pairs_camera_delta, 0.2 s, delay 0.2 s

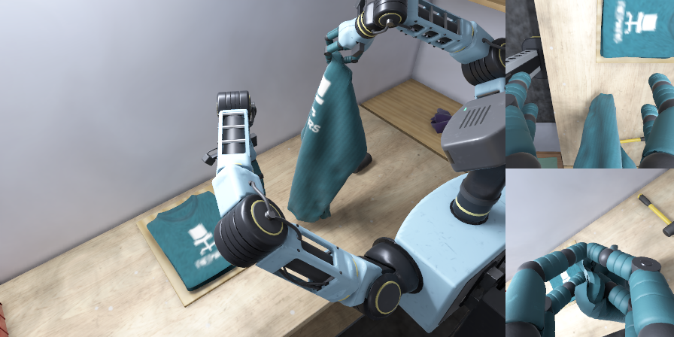R 212 -297 999, -34 18 92, 94 15 31, 0, tips 19 -7 128, 19 3 127, -19 9 129, -19 -9 130. L -29 27 965, 5 71 70, -55 -56 61, 112, tips 19 66 131, 19 -66 131, -19 -66 131, -19 66 131. Base. Camera 2049, -5 -71 -71

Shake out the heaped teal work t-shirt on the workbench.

R: position x=+1 y=+3 z=+3 rotation rx=+3.7 ry=-0.8 rz=-14.8 thumb thumb_x=+0 thumb_y=+17 thumb_z=-9 index index_x=+0 index_y=-24 index_z=-17 middle middle_x=+0 middle_y=-29 middle_z=-20 ring ring_x=+0 ring_y=+30 ring_z=-20 | L: position x=+0 y=+0 z=+0
